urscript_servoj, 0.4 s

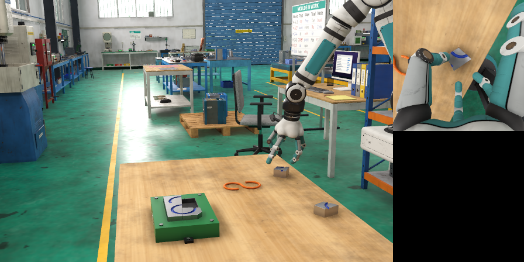R joints 34 13 135 -17 24 -167, 380 -252 82, 6 -19 -98, -84 51 -15, 65, tips 0 -41 147, 112 -37 129, 24 33 146, -24 33 147, -112 -36 129. Torso joints 669. Base. Camera 933 1227 520, -14 -97 -21, -99 15 -2
servoj([0.5944, 0.2323, 2.3508, -0.2978, 0.4158, -2.9156])
rq_move(149)
set_thumb([0.000, -0.041, 0.147])
set_index([0.112, -0.037, 0.129])
set_middle([0.024, 0.033, 0.146])
set_ring([-0.024, 0.033, 0.147])
set_little([-0.112, -0.036, 0.129])
set_torso([0.669])
set_base([0.000, 0.000, 0.0000])

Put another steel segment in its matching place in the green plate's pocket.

servoj([0.6304, 0.3478, 2.3349, -0.2685, 0.2895, -2.9755])
set_index([0.112, -0.036, 0.130])
set_middle([0.025, 0.033, 0.146])
set_little([-0.112, -0.037, 0.129])
set_base([0.000, 0.000, -0.0003])
